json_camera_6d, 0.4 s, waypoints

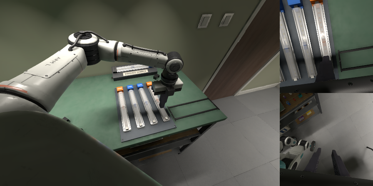R 441 321 165, 0 69 72, 91 31 -30, 38. L 121 67 548, 0 69 72, 97 -17 16, 0. Base. Head 30 46. Camera 493, 0 -69 -72
{"right": {"position": [0.441, 0.321, 0.165], "rotation": [0.425, -0.653, 0.627, 0.905, 0.306, -0.295], "gripper": 0.038}, "left": {"position": [0.121, 0.067, 0.548], "rotation": [-0.233, -0.700, 0.675, 0.972, -0.167, 0.163], "gripper": 0.000}, "base": [0.000, 0.000, 0.000], "head": [0.524, 0.803]}

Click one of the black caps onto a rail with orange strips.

{"right": {"position": [0.441, 0.321, 0.164], "rotation": [0.425, -0.653, 0.626, 0.905, 0.306, -0.295], "gripper": 0.038}, "left": {"position": [0.059, 0.023, 0.568], "rotation": [0.123, -0.714, 0.689, 0.992, 0.086, -0.087], "gripper": 0.040}, "base": [0.000, 0.000, 0.000], "head": [0.523, 0.802]}
